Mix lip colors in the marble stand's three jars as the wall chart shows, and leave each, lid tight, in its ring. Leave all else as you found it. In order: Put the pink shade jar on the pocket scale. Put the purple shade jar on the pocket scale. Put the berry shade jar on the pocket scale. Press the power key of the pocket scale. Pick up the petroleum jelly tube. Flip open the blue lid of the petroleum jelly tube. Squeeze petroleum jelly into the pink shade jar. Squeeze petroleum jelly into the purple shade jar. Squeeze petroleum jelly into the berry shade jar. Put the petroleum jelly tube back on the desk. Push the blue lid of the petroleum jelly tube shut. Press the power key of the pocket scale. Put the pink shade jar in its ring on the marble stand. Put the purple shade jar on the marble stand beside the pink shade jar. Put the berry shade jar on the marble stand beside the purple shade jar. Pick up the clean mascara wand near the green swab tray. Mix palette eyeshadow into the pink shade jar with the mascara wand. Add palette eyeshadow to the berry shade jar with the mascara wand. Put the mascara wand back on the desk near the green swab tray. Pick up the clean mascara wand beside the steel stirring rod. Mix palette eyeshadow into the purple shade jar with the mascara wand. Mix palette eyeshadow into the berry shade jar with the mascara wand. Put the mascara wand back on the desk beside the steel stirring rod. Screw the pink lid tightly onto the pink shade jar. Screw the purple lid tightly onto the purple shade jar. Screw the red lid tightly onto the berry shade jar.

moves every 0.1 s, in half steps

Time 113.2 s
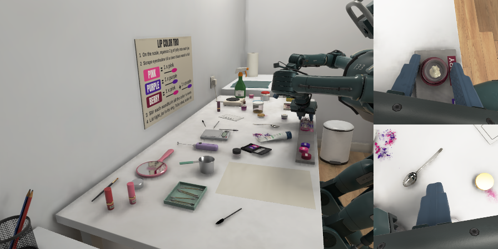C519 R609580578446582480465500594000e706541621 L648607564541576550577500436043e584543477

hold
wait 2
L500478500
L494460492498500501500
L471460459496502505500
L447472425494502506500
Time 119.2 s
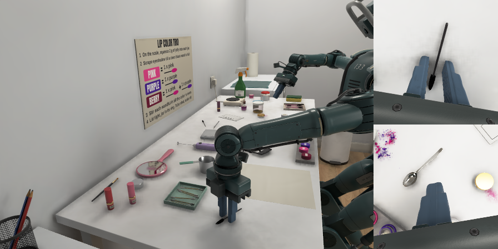C519 R609580578446582480465500594000e706541621 L520614391500600500562500421020e594544387

hold
hold
hold
hold
hold
L500500500499500503480
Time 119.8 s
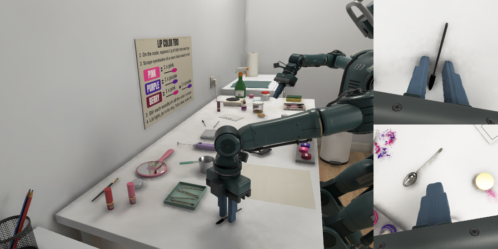C519 R609580578446582480465500594000e706541621 L520614391500600500561500421020e594544387

hold
L500500500500500500500
hold
hold
hold
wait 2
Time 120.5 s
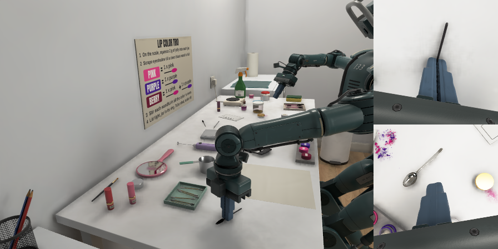C519 R609580578446582480465500594000e706541621 L520614391500600500562500421002e594544387

R495496482498500501528 L500482500
R488490460498498504500 L504462507502500499500
R482484440499498506500 L519452540504502492500
R476482427497498507500 L537452577508504487500
R474482421497498507500 L549456602511506483500
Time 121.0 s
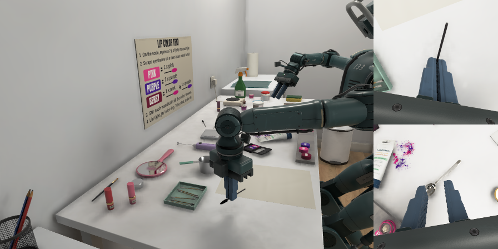C519 R605576564443579477463500593028e697540621 L525604402506600503560499420002e596541385

R476480420497498507500 L557462611513506479500
R476478420497498509500e430480489 L559464617514506478500
R474480421497498509500e427480484 L560464619514506478500
R476480420497496507500e425480481 L559464617513506479500e482486519
R475480418497496507500e423482474 L557464618512508478500e478482524
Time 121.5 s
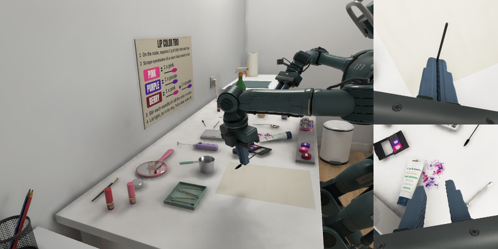C519 R598571542439575474461500592028e677535618 L541594433524596513555498416002e594539387

R474480421496498508500e425480471 L557464618514506478500
R475480423496498508500 L558464615514506478500
R476480420496498508500 L558464615514506478500
R476480420496498508500 L556464617513506479500
R477480422497496507500 L556464617513506479500e472488548
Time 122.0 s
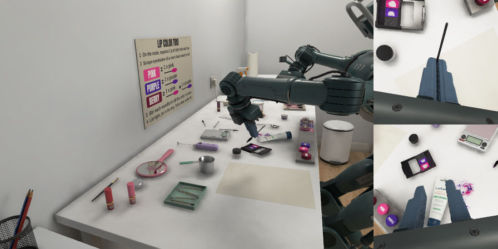C519 R591566520435570470459501591028e657531608 L556584464543587522549498413002e587536397

R476480420498496508500 L558462615513506479500e471488553
R476480420497498509500 L556462614513506479500e473492554
R476480425496498508500 L554464610514506481500e472496559
R482484440496498505500 L543472589512506485500e480496549
R487490458498498504500 L530480559507504488500
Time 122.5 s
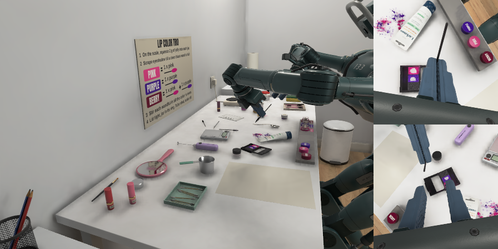C519 R585561502431565467457500590028e641527593 L570575491558577527543499410002e580534412

R493494478 L514490529506500494500
L504496509
L500500500500500500500
hold
R497502499
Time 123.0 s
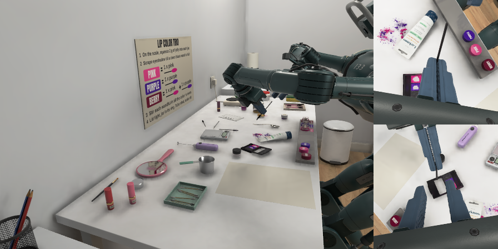C519 R585560500431564467457500590028e640527591 L571574494560575528544500410002e579534414

R477512491
R457522486
R458524484
R471522488
R479520490e489506488
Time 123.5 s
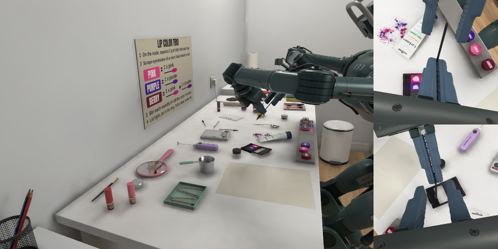C519 R576566497431564467457500590028e636530587 L571574493559575528543500410002e579534414

R482520491
R487512494
hold
hold
hold
R500500500500500500472
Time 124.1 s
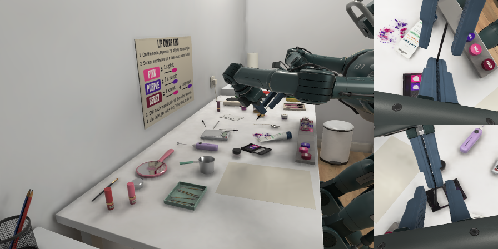C519 R574568496431564467457500590028e634531585 L571574493559575528544500410002e579534414

hold
hold
hold
hold
hold
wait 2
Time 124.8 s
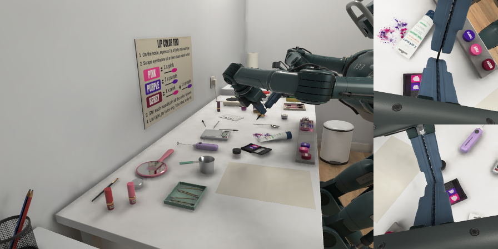C519 R574568496431564466456500590002e634531585 L571574493559575529544500410002e579534414

L500500500500500500514
hold
hold
hold
hold
hold
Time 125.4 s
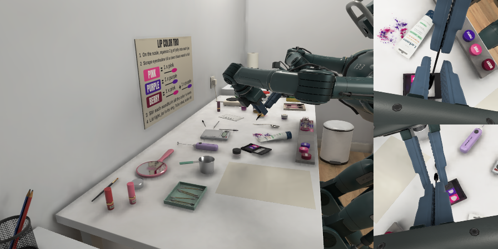C519 R574568496431564467457500590002e634531585 L571574493559575529544500410016e579534414

R503496501 L489486495500500500484
R507492503 L477472491500502500500
R511490505 L470458498499512503500
R513492506501500497500 L465460509499526506500
R510512508504504488500 L467504522498536508500
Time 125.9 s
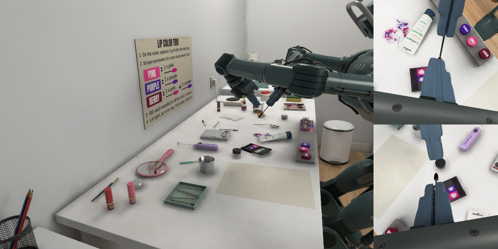C519 R576566497432566467457500590002e635530586 L564566494560577521532501405000e577531421

R502534511507508478500 L472560530498542511500
R495552511511512473500 L477594527497538509500
R494560509512514471500 L481602522497528507500e492534560
R493562507512514471500 L485604517499522506500
R493558507512514471500 L488602515501518504500
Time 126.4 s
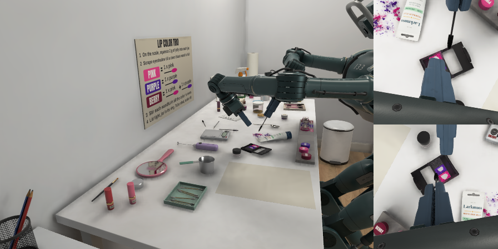C519 R575581499448584481468501595002e631532580 L559591500559581502503500400000e574539439

R494546506511510476500 L492582510501514504500
R498530504506506484500 L494556506501508504500
R501514502503504493500 L498526504499504503500
L498508501
hold
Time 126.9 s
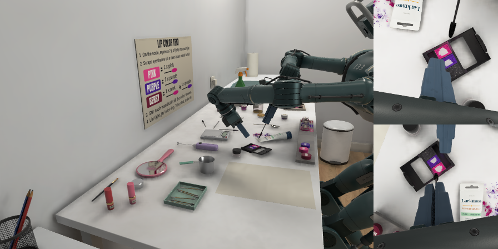C519 R574586500456589487473500596002e628534575 L558602501558582499497500400000e574545445

hold
R491510501 L507520500
R484522501 L513538501500498500500
R481528501 L510542501
R483524499 L502530499
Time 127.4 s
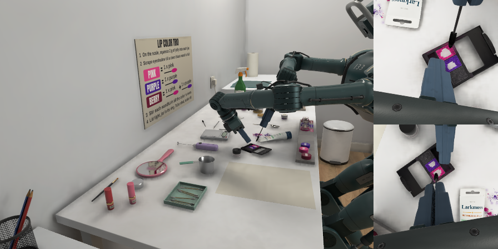C519 R571591500456589487473500596002e628536574 L560609501558582499498500400000e574548444

R490514499 L500516500
hold
hold
R500500500502500499500
hold
hold
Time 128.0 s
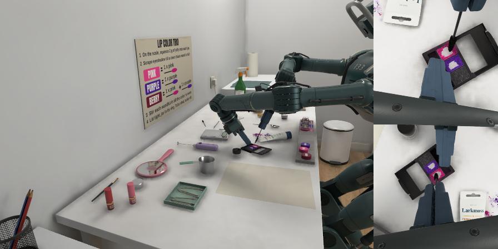C519 R570592500457589488473500596002e627537573 L560610501558582499498500400000e574549444

L500500500
L500506500
L500510500
L500514500
L500516500
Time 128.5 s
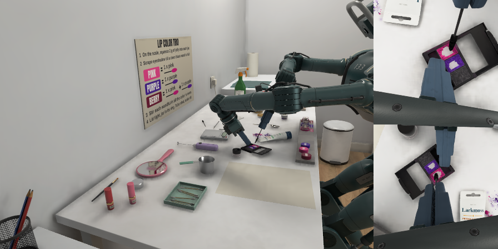C519 R570592500456589488473500596002e627537573 L560610501558582499498500400000e574549444

hold
R498502501
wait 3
R498504501
R498506501 L500514500
R498508501
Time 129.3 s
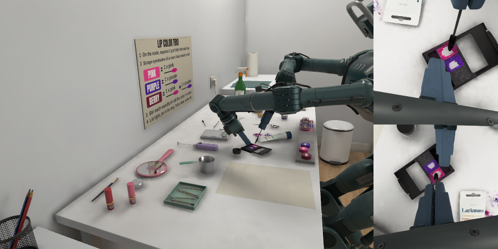C519 R570593500456589488473500596002e627537573 L560610502558581499498500400000e574550445

R498510501
R498512501e501498502
R498512501498500501500
R498510501
R498510501
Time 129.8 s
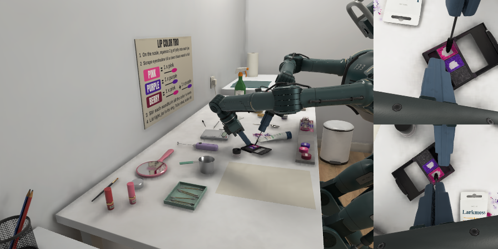C519 R570595500456589487473500596002e627538574 L560610502558582499498500400000e574550445

R498510501
R498502501
hold
hold
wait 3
R499502498
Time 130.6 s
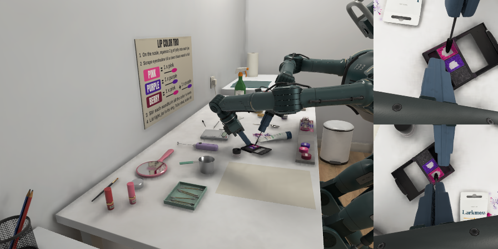C519 R570595500456589487473500596002e627538574 L560610502558582499498500400000e574550445

R497502495
R493502493
R498502489
R506502487
R512502492
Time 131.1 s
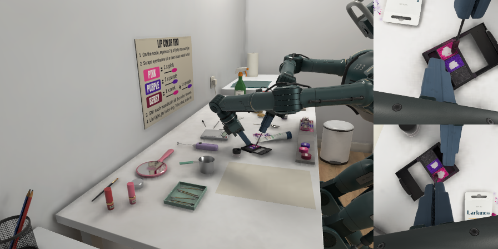C519 R571595498456589488473500596002e626538572 L560610502558582499498500400000e574550445

R515502504
R504502514
R492502517
R485502517
R485504517
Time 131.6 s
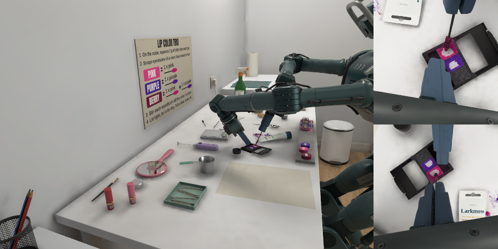C519 R571595501456589487473500596002e628538575 L560610502558582499498500400000e574550445

R483504507
R483504497
R494504487
R504502485
R508502487
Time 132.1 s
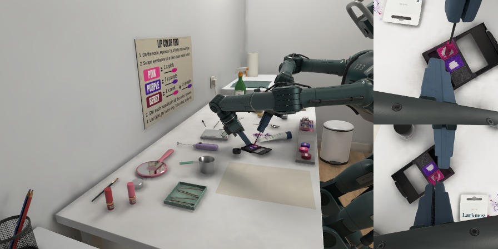C519 R569595500456589488473500596002e627538573 L560610502558582499498500400000e574550445

R504502495499500498500
hold
hold
hold
R499502498
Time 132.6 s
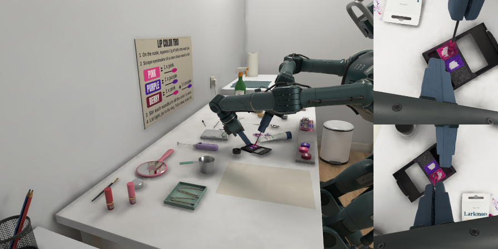C519 R570595500456589487473500596002e627538573 L560610502558582499498500400000e574550445

hold
hold
R497502499
R497502495
R502502489
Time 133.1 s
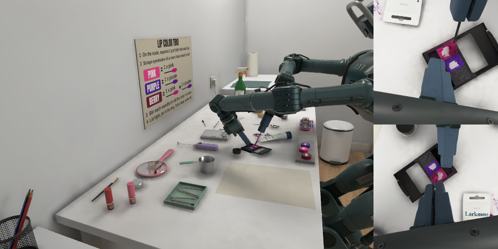C519 R570595499456589487473500596002e627538573 L560610502558582499498500400000e574550445

R511502488
R515502497
R512502511
R499502517
R488502518
